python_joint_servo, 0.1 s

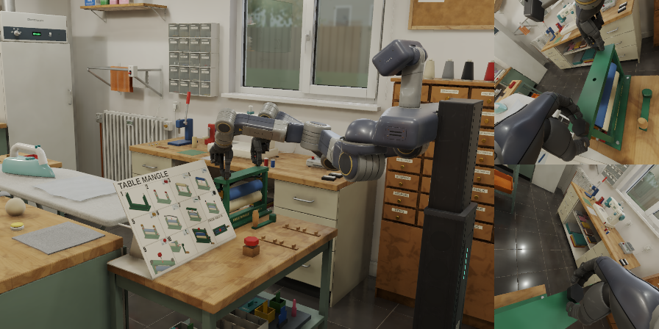R joints 0 76 -36 52 3 -104 61, 678 -143 213, 0 -1 -100, 72 -69 0, 33, tips 13 23 124, 25 70 125, 6 71 125, -10 43 56, -22 42 51. L joints -33 95 83 63 -56 -87 -72, 643 109 213, -1 -1 -100, -73 69 0, 33, tips 17 -21 124, 24 -70 125, 7 -69 125, -10 -42 56, -22 -42 51. Torso joints 556. Base. Camera -436 1483 644, 57 -79 -22, -81 -59 3
right.servo_j([-0.004, 1.328, -0.620, 0.900, 0.048, -1.811, 1.070])
right.gripper.move(0.033)
right.move_thumb(0.013, 0.023, 0.124)
right.move_index(0.025, 0.070, 0.125)
right.move_middle(0.006, 0.071, 0.125)
right.move_ring(-0.010, 0.043, 0.056)
right.move_little(-0.022, 0.042, 0.051)
left.servo_j([-0.572, 1.657, 1.450, 1.092, -0.976, -1.525, -1.249])
left.gripper.move(0.033)
left.move_thumb(0.017, -0.021, 0.124)
left.move_index(0.024, -0.070, 0.125)
left.move_middle(0.007, -0.069, 0.125)
left.move_ring(-0.010, -0.042, 0.056)
left.move_little(-0.022, -0.042, 0.051)
torso.move(0.556)
base.move(0.000, 0.000, 0.000)

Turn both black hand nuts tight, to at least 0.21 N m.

right.servo_j([0.127, 1.260, -0.611, 1.080, 0.247, -1.670, 0.670])
right.gripper.move(0.040)
right.move_thumb(0.015, 0.019, 0.124)
right.move_index(0.024, 0.073, 0.125)
right.move_middle(0.006, 0.074, 0.125)
right.move_ring(-0.010, 0.042, 0.060)
right.move_little(-0.021, 0.039, 0.055)
left.servo_j([-0.738, 1.636, 1.404, 1.243, -1.111, -1.313, -0.843])
left.gripper.move(0.039)
left.move_thumb(0.015, -0.019, 0.124)
left.move_index(0.023, -0.074, 0.125)
left.move_middle(0.007, -0.074, 0.125)
left.move_ring(-0.010, -0.041, 0.060)
left.move_little(-0.022, -0.041, 0.054)
torso.move(0.554)
